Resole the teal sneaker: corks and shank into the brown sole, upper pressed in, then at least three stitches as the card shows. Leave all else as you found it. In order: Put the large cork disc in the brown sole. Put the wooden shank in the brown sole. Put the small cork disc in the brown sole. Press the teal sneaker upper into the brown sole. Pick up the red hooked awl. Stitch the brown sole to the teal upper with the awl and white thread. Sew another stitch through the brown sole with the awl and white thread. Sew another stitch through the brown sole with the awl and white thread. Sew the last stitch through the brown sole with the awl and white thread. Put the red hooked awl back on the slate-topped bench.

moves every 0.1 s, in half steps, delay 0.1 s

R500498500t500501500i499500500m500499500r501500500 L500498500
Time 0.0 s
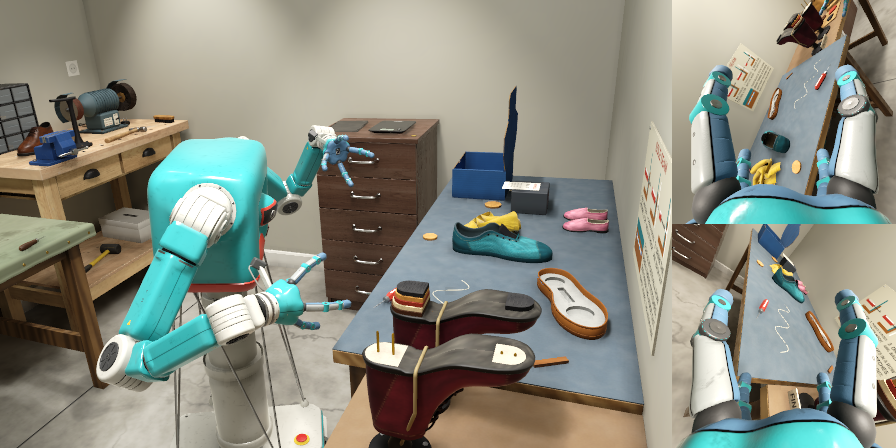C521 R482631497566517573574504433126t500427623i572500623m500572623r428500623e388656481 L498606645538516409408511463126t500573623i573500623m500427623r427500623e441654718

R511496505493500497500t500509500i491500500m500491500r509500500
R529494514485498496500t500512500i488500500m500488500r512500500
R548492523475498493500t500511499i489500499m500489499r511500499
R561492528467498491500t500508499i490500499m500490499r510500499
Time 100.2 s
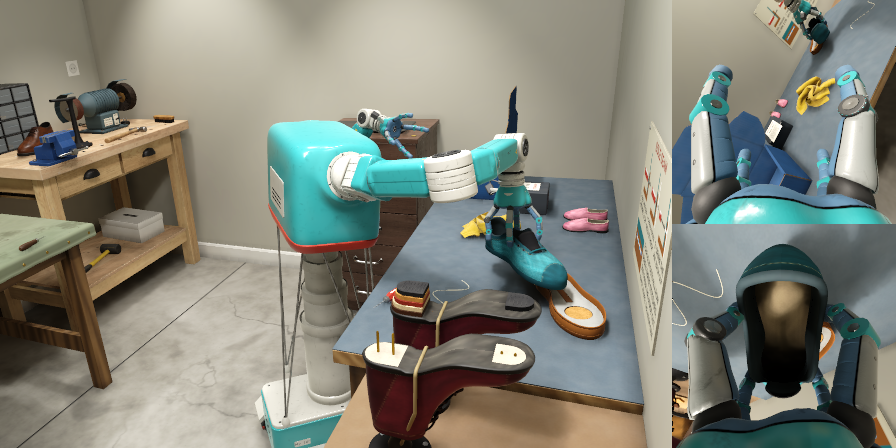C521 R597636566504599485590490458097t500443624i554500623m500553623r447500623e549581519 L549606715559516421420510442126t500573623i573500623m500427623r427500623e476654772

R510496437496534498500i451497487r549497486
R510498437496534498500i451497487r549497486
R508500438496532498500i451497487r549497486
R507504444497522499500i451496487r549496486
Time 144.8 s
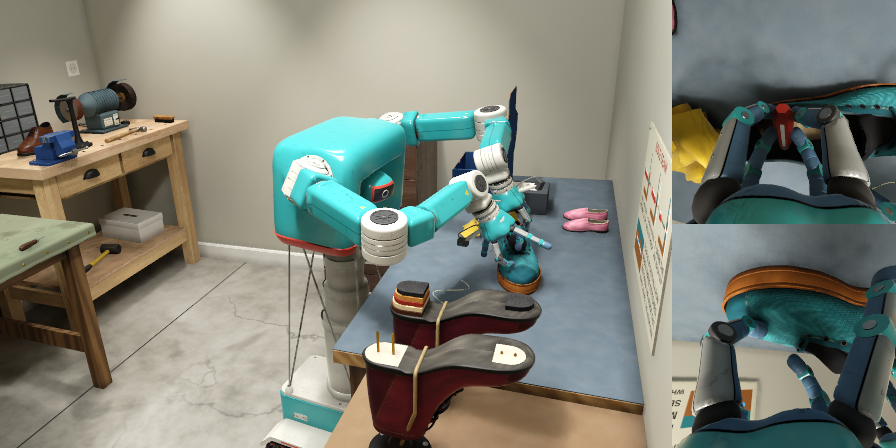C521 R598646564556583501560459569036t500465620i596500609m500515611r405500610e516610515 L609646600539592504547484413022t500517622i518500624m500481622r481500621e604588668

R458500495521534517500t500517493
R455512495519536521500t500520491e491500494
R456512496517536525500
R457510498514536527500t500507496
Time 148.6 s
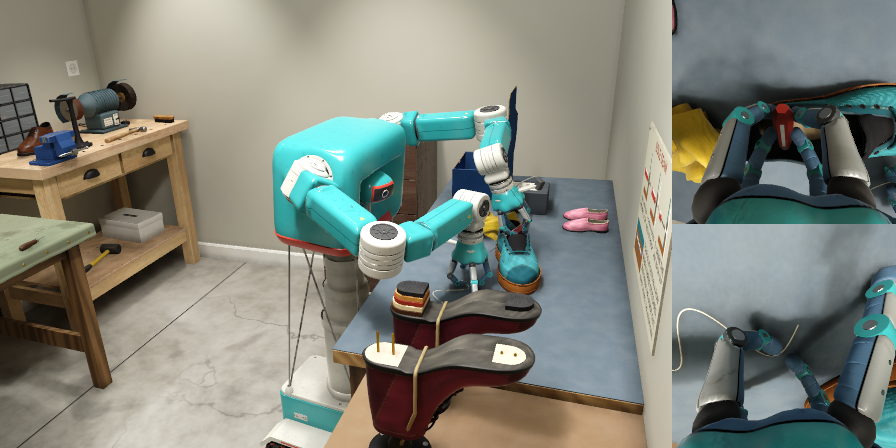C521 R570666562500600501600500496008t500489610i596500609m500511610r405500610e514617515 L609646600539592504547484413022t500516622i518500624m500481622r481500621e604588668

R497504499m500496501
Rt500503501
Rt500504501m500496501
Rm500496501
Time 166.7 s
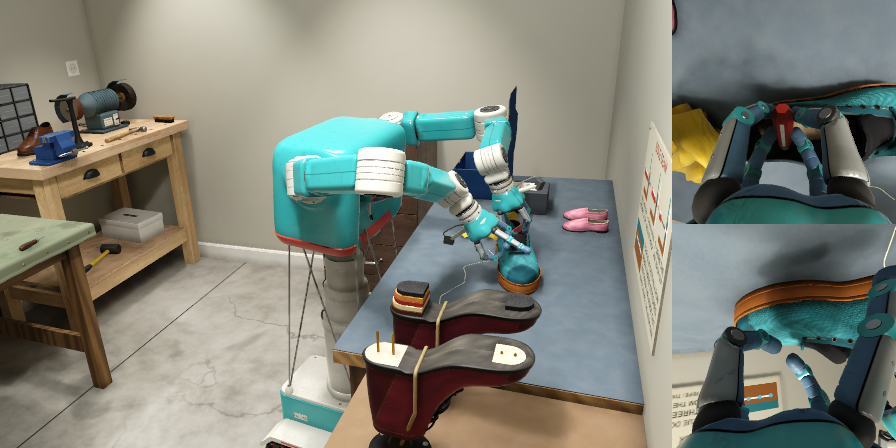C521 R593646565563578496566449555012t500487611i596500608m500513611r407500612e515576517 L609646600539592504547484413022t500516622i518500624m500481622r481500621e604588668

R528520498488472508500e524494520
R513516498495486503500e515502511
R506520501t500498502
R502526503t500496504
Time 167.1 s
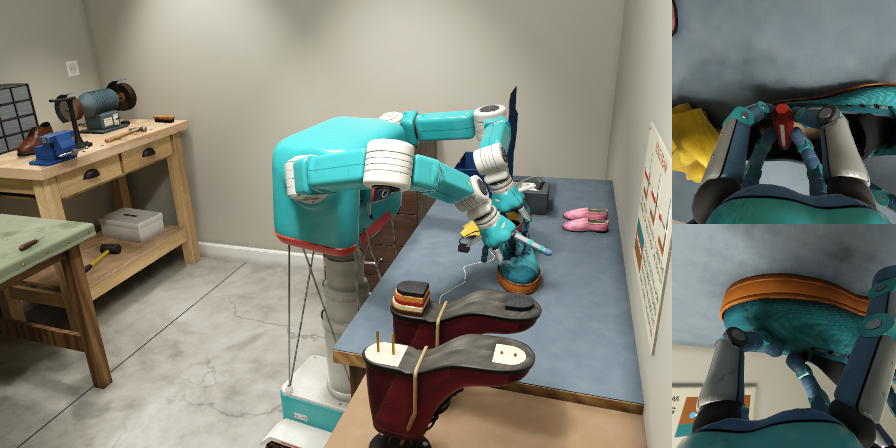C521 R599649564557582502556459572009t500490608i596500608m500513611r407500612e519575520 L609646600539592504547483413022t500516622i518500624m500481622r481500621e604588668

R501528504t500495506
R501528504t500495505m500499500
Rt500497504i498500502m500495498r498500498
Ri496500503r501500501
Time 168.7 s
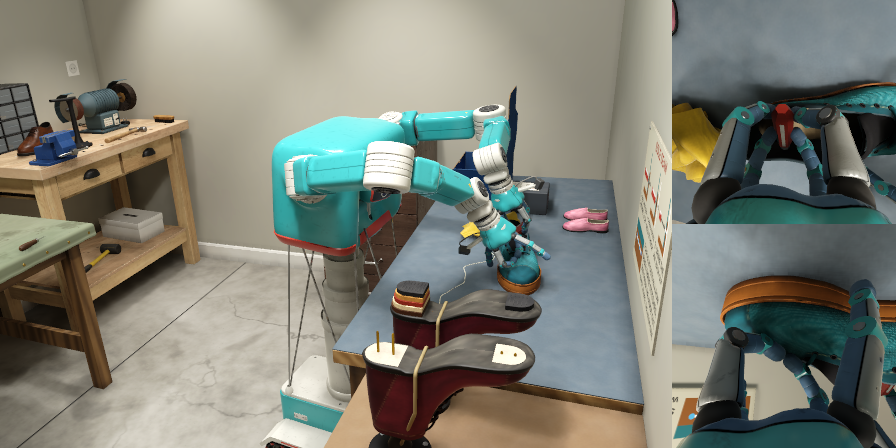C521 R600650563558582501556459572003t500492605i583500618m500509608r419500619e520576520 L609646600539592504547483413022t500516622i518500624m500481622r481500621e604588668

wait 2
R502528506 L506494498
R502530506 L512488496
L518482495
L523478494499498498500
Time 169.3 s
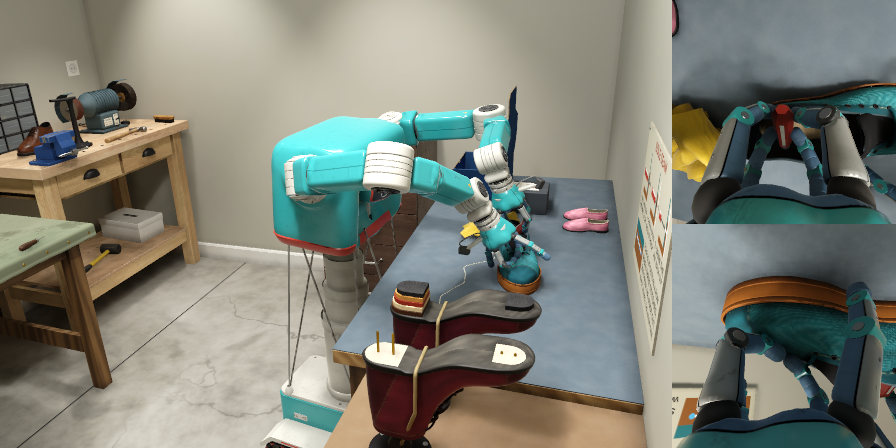C521 R600650563558582501556459572002t500493604i581500619m500509608r419500619e520576520 L609645600539592504547484413022t500516622i518500624m500481622r481500621e604588668

L524476493
L524476493
L523476491
L522478492
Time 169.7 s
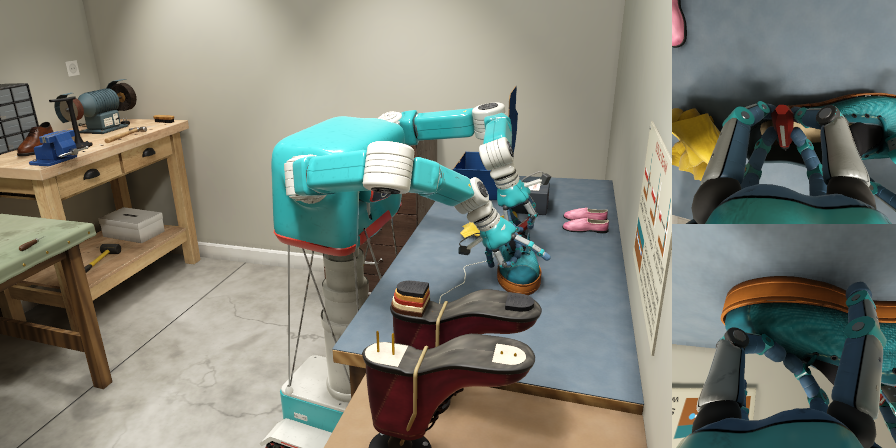C521 R600650563558582501556459572002t500493604i581500619m500509608r419500619e520576520 L612642599539592504547484413022t500516622i518500624m500481622r481500621e604586668

L523478494
L523476494
L524476493
L518484495
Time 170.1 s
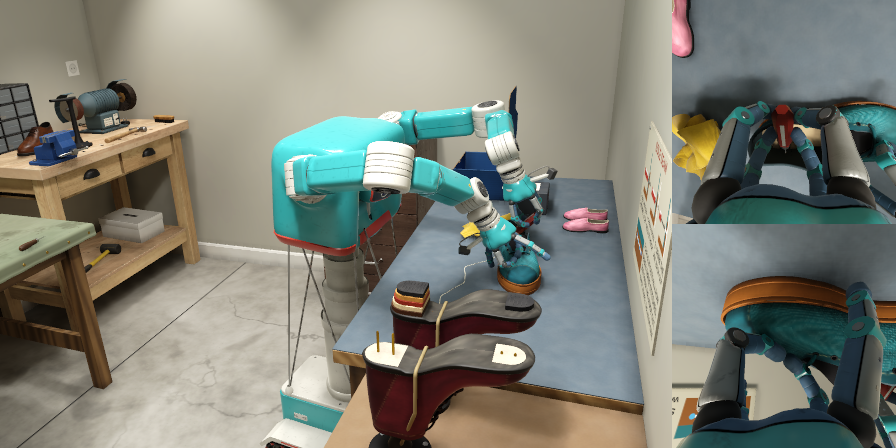C521 R600650563558582501556459572002t500493604i581500619m500509608r419500619e520576520 L616638597539592504547483414022t500516622i518500624m500481622r481500621e603584667

L512490496
hold
hold
hold
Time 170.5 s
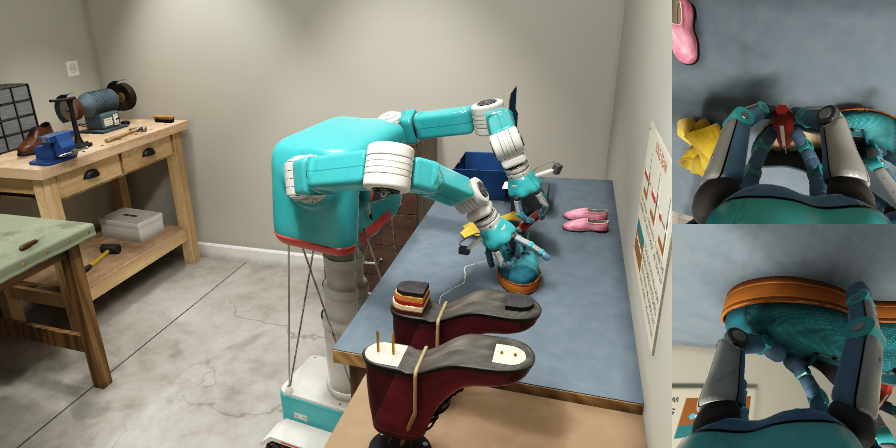C521 R600650563558582501556459572002t500493604i581500619m500509608r419500619e520576520 L618636597540592504547483414022t500516622i518500624m500481622r481500621e603584667

hold
hold
L504504499
L507504500
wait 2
L502500499
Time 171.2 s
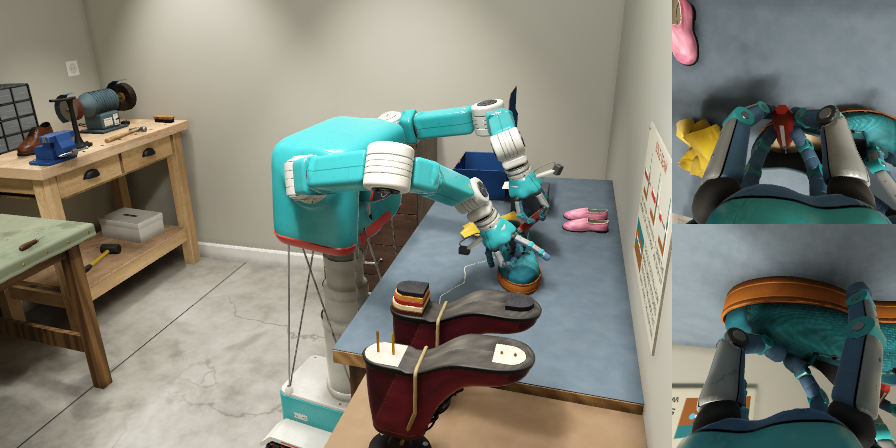C521 R600650563558582501556459572002t500493604i581500619m500509608r419500619e520576520 L619636597540592504547483414022t500516622i518500624m500481622r481500621e603584667

hold
R500532507 L500506500498500504500
R500534507 L498516504494498509500
L495520506494498509500
L493518505496498505500
L491514501
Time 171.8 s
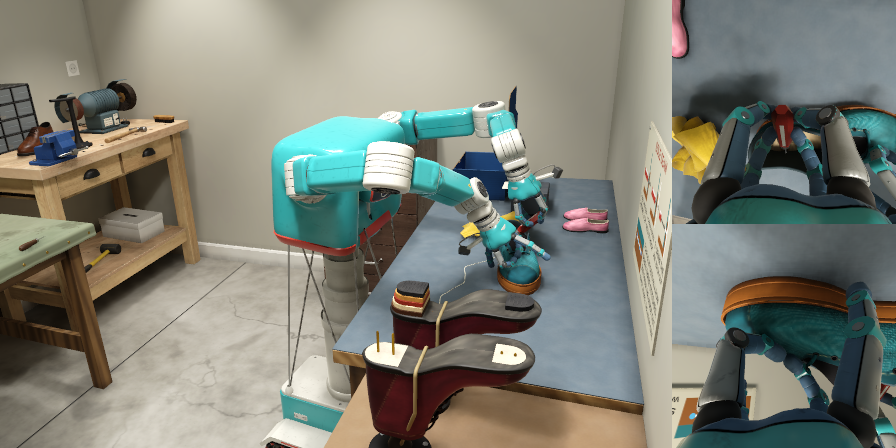C521 R600650563558581501556459572002t500493604i581500619m500509607r419500619e520576520 L618639597536593501549483415022t500516622i518500624m500481622r481500621e604586669

L491512501498500501500
L491512501
L488514504
L485518503
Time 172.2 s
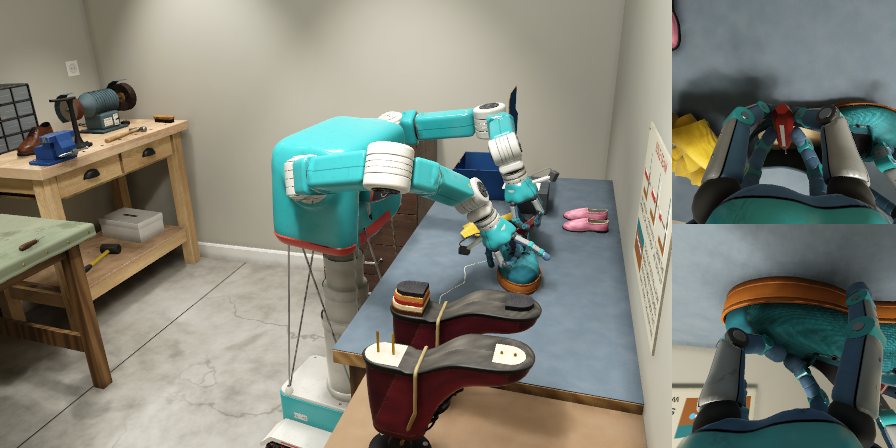C521 R600650563558581501556459572002t500493604i581500619m500509607r419500619e520576520 L616641598535594500549481415022t500516622i518500624m500481622r482500621e605587670

L481522504
L478526503
L476526504t500507502
L475524505501500502500t500511503
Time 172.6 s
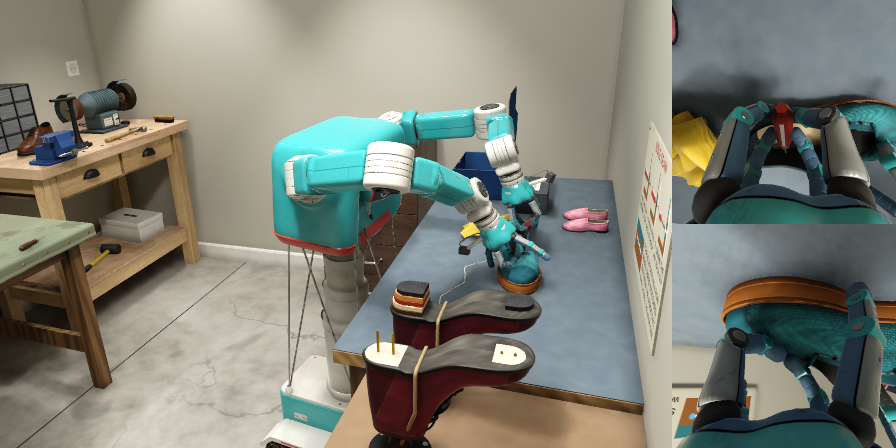C521 R600650563558581501556459572002t500493604i581500619m500509607r419500619e520576520 L614642598536593499550480415022t500516622i519500624m500481622r482500621e605587670

L475522505501502497500t500513503
L485514503t500503501
Lt500496499
L498504501t500493498
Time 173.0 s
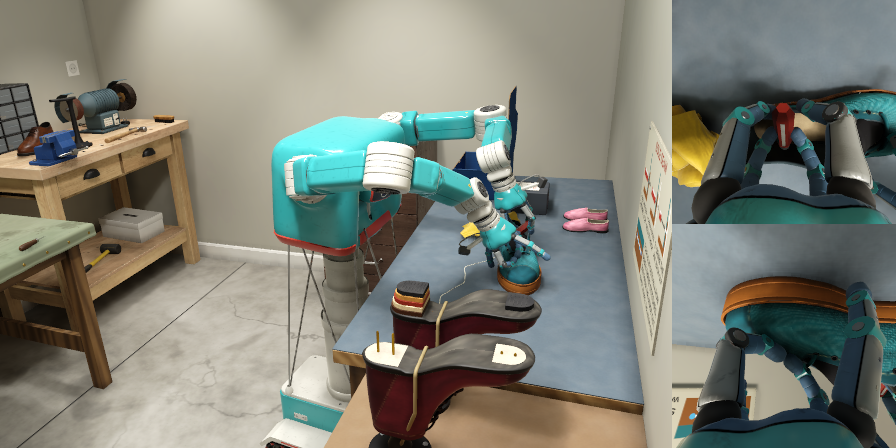C521 R600650563558581501556459572002t500493604i581500619m500509607r419500619e520576520 L610645599538593499549479415033t500528625i518500624m500482622r481500621e605589670

hold
hold
R501516504501500502500t500495506i502500499m500500502r498500499 L500502500
R499492503t500494506i509500495m500503502r492500495 L502502499500500500500
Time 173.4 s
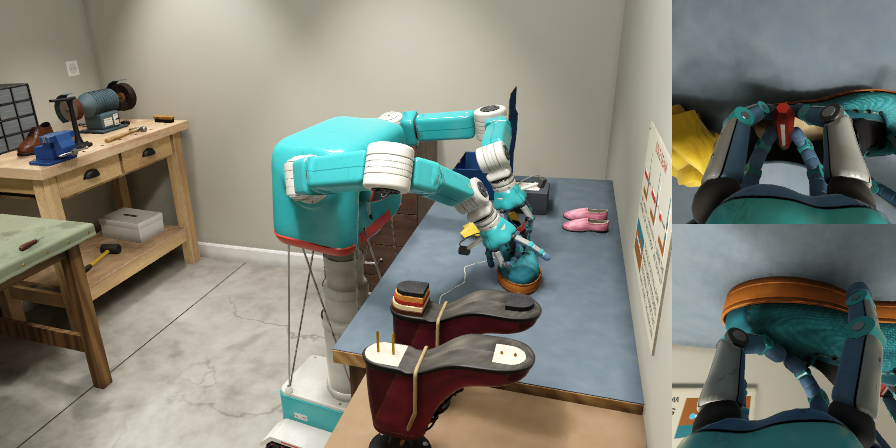C521 R600650563558581501556459572002t500493604i581500619m500509607r419500619e520576520 L610645599538593499549479415026t500521623i518500624m500482622r481500621e605589670

R491470508504506502500t500492506i511500493m500506503r487500491 L500500500
R480452514508516504500t500493505i511500492r487500491
R469458522514528510500i507500494m500504502r492500494e492468506
R460480527519536514500i505500495r496500497
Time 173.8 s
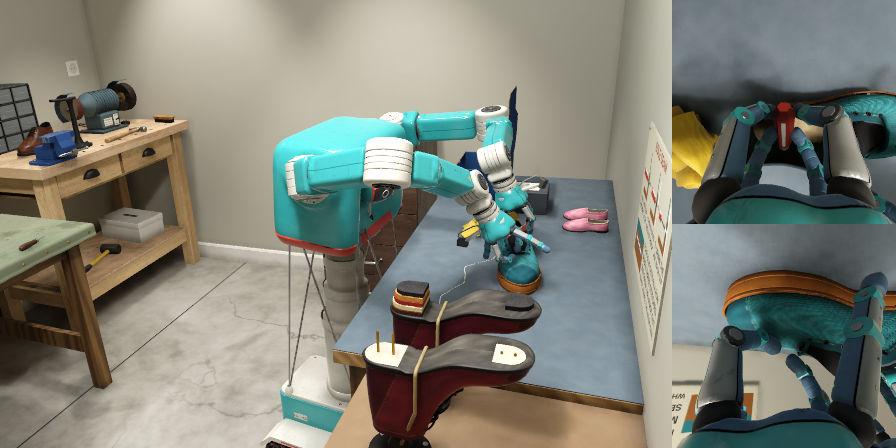C521 R598645565556583501561459568014t500486610i591500613m500513610r408500612e518572520 L611646599538593499549479415026t500521623i518500624m500482622r481500622e605589670

R458496531520538518500i503500497
R458498531519538524500i503500497
R461500532515536526500
R461506532514536527500
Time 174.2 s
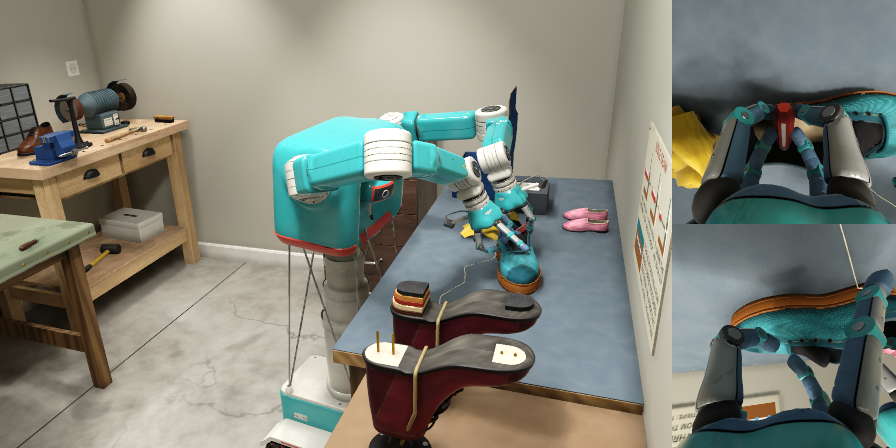C521 R589643571544590500582460542017t500485611i593500611m500515611r404500608e519569522 L611646599538593499549479415026t500521623i518500624m500482622r481500622e605589670

R461514532510536529500
R459520533510536532500
R459524533507536532500e530506526
R458524531504536531500e529504528
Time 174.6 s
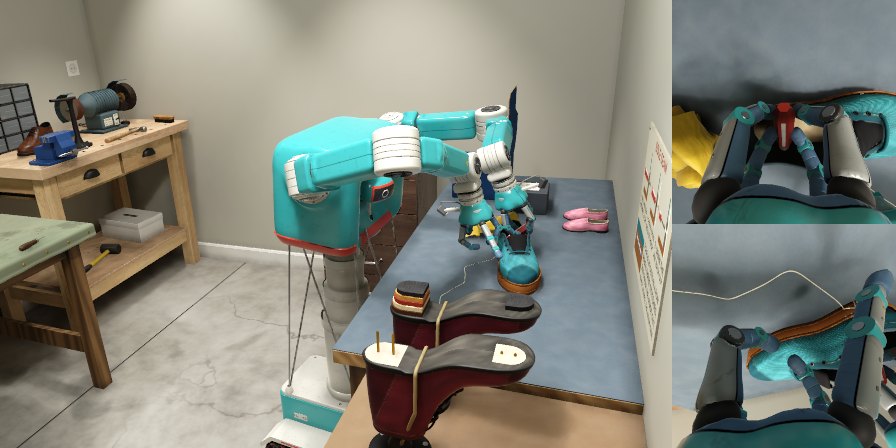C521 R581646578523597499596477515017t500485611i593500611m500515611r404500609e524570527 L611646599538593499549479415026t500521623i518500624m500482622r481500622e605589670

R463520528502530528500
R470516523501524523500
R483508514502516513500
R492502506501506504500
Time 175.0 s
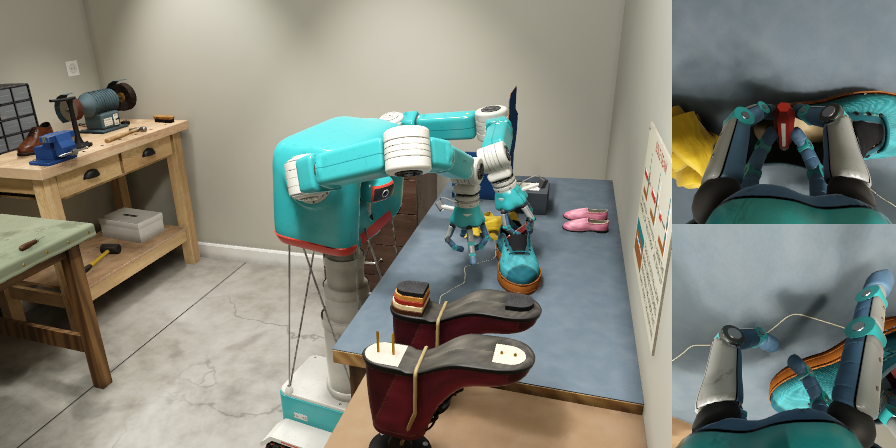C521 R573651584502600499600498491017t500485611i593500611m500515611r404500609e530571532 L611646599538593499549479415026t500521623i518500624m500482622r481500622e605589670

hold
hold
R501520502
R501544502
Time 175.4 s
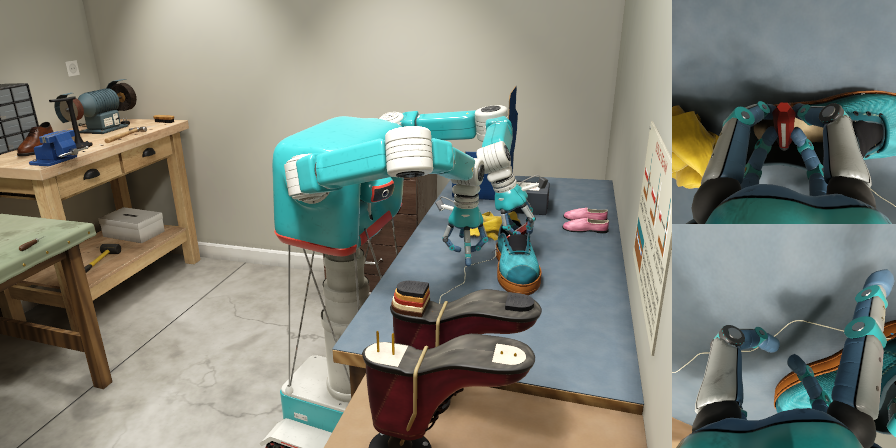C521 R572652585500600499599500489017t500485611i593500611m500515611r404500609e530571532 L611646599538593499549479415026t500521623i518500624m500482622r481500622e605589670

R499554503502500499500
R498550501
R498536501
R498520501
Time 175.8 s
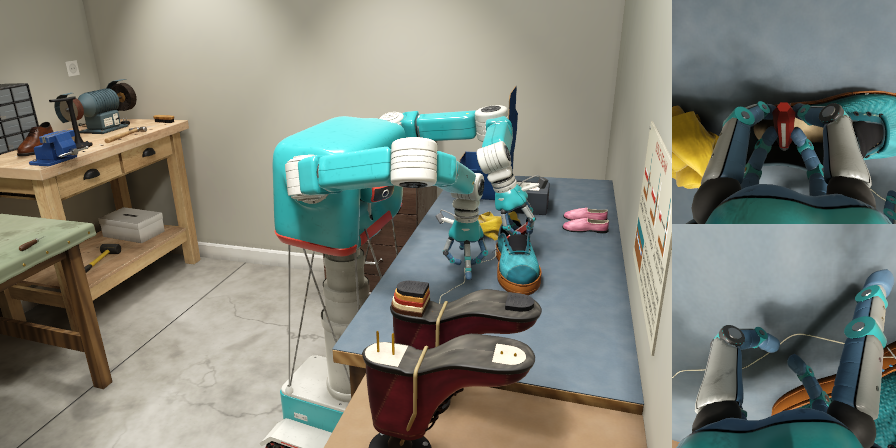C521 R572663585500600500599500489017t500485611i593500611m500515611r404500609e533578533 L611646599538593499549479415026t500521623i518500624m500482622r481500622e605589670

R498508501
hold
Ri505500496
Ri505500495
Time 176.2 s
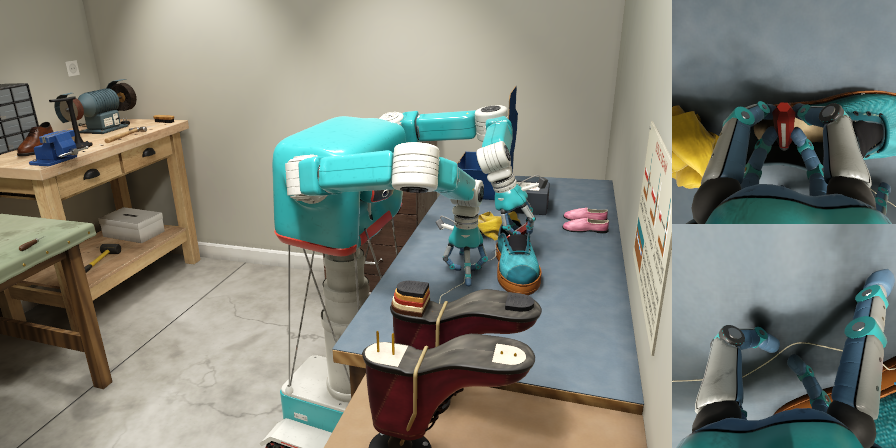C521 R572666585500600500599500489017t500485611i593500611m500515611r404500609e534580533 L611646599538593499549479415026t500521623i518500624m500482622r481500622e605589670

Rt500504500i503500497m500496500
R498500501501498502500t500505500m500495500
R498502501t500505500m500495500
Rt500505500i499500501m500495500
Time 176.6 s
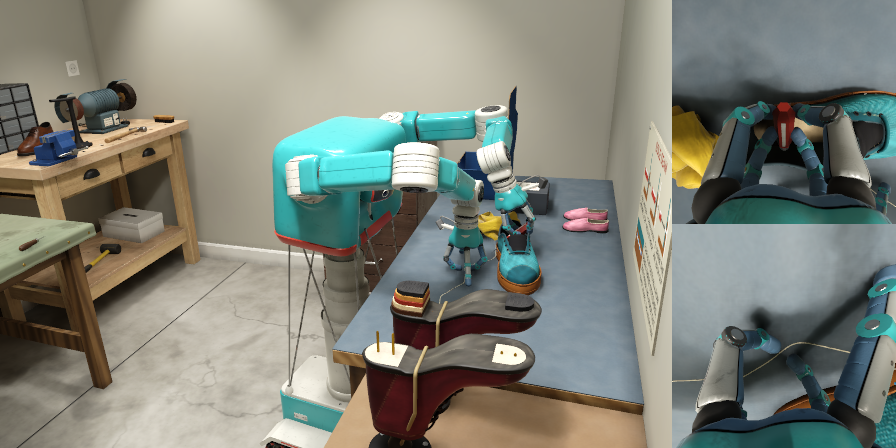C521 R572666585500600500599500489011t500488611i597500608m500512611r404500609e534580533 L611646599538593499549479415026t500521623i518500624m500482622r481500622e605589670

Rt500504500m500496500
R498502501t500504501m500496501
Rt500504501m500496501
R497502499t500504501m500496501
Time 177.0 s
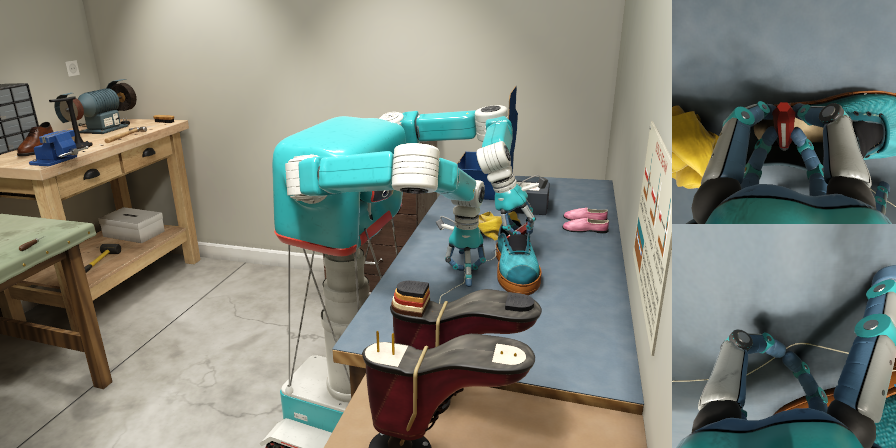C521 R572666585500600501599500490000t500494610i596500608m500507610r404500609e534580533 L611646599538593499549479415026t500521623i518500624m500482622r481500622e605589670

Rt500501499m500498499
Rt500503498i495500504m500495497r503500502
Rm500495497r505500504
Ri495500504m500495497r505500504
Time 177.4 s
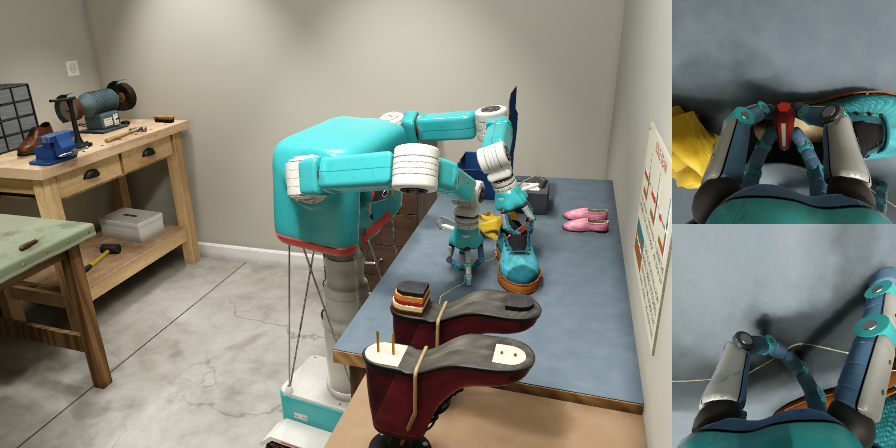C521 R572666585500600501599500490000t500496610i594500610m500505610r406500610e534580533 L611646599538593499549479415026t500521623i518500624m500482622r481500622e605589670

Ri495500504r505500504
Rt500503498i495500504r505500504
Ri495500504r505500504
R497498499498502501500i495500504r505500504
R496492501
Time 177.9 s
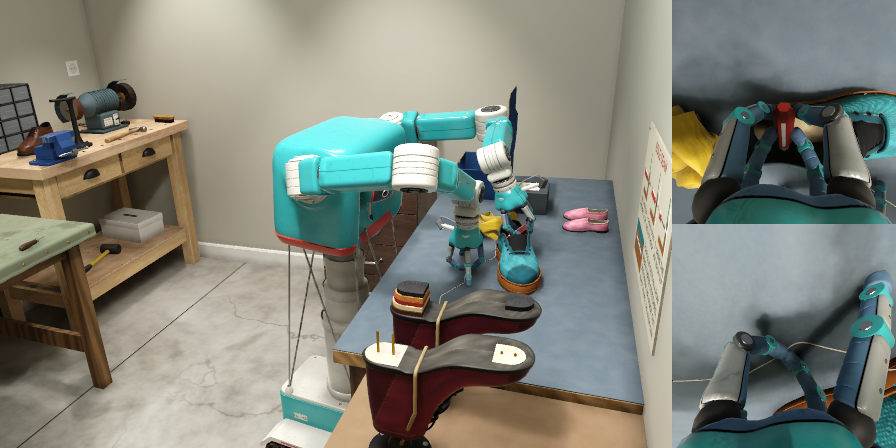C521 R572666585500600500599500490000t500496611i592500612m500505611r408500612e534580533 L611646599538593499549479415026t500521623i518500624m500482622r481500622e605589670

R491490501500504500500r505500504
R487490502500506500500i495500504r504500503e497484502
R482492502500508500500r502500501e497484502
R482494502500508500500r500500499e495492496
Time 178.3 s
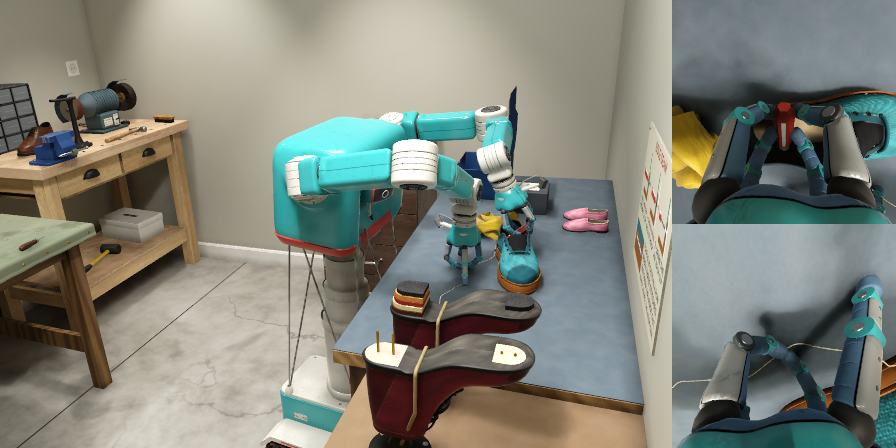C521 R570664585499600500599501486000t500496611i588500616m500505611r413500616e533579533 L611646599538593499549479415026t500521623i518500624m500482622r481500622e605589670

R487494502500506500500i500500499r501500500e497500495
Rr503500502
Rr505500503
hold
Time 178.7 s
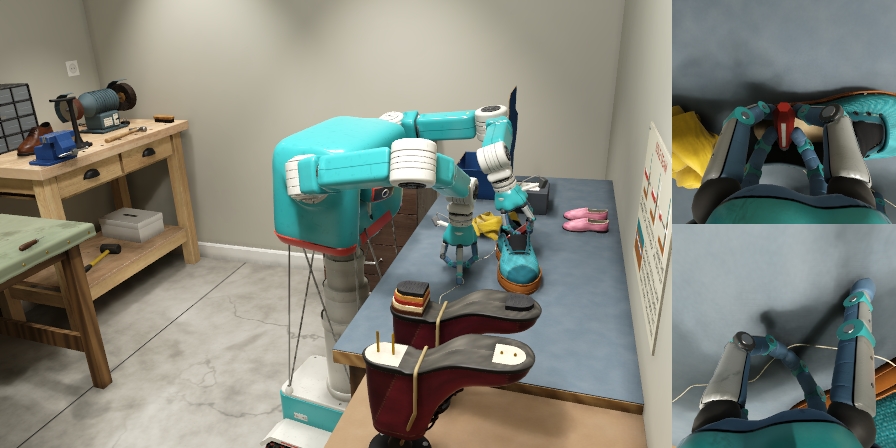C521 R568664585499600500598501483000t500496611i585500618m500505611r415500617e532578532 L611646599538593499549479415026t500521623i518500624m500482622r481500622e605589670

hold
hold
hold
hold
